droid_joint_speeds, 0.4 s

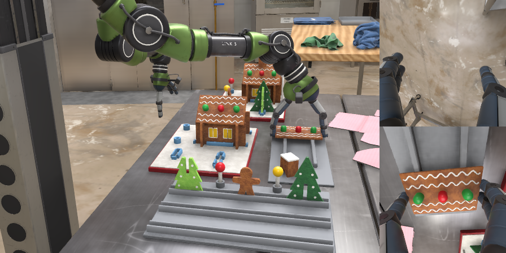R joints -31 37 47 -24 -50 -141, 662 87 907, 0 0 -100, -100 -4 0, 118, tips 0 -68 146, 12 67 147, -12 67 147. L joints 82 -3 89 0 -103 -1, 134 597 809, 6 38 -92, -14 -91 -39, 126, tips 0 75 145, 12 -74 147, -12 -74 147. Torso joints 739. Base. Camera 653 -1046 1334, -24 91 -35, 97 24 -3

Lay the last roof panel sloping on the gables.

[-0.20, -0.18, 0.74, -0.24, -0.76, -0.15, 0.19, 0.000, 0.000, 0.000, 0.000, 0.000, 0.000, 0.000, 0.000, 0.000, 0.00, 0.00, 0.00, 0.00, 0.00, 0.00, 0.00, 0.000, 0.000, 0.000, 0.000, 0.000, 0.000, 0.000, 0.000, 0.000, 0.000, 0.000, 0.000, 0.000]
